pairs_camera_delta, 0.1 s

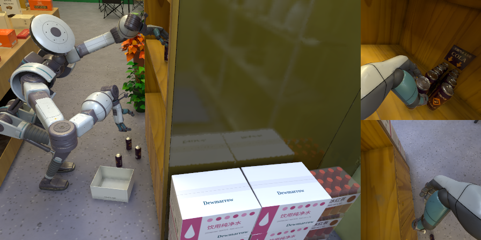R -332 12 1626, 45 31 83, -24 94 -23, 78, tips 21 9 153, 30 107 155, 6 108 155. L -75 -491 1571, 69 72 9, -38 47 -79, 50, tips 21 -23 153, 30 -93 154, 6 -94 155. Base. Camera 1657, 7 -82 -56

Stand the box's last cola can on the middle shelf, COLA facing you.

R: position x=+0 y=+0 z=+0 grip=+1 thumb thumb_x=+0 thumb_y=+0 thumb_z=+1 index index_x=+0 index_y=+0 index_z=+0 middle middle_x=+0 middle_y=+0 middle_z=+0 | L: position x=+12 y=+2 z=+5 rotation rx=+0.0 ry=+0.1 rz=-0.3 grip=-15 thumb thumb_x=+3 thumb_y=-30 thumb_z=-7 index index_x=+0 index_y=+19 index_z=-4 middle middle_x=+0 middle_y=+12 middle_z=-3 | base forward=+0 left=+0 turn_left=+0.0
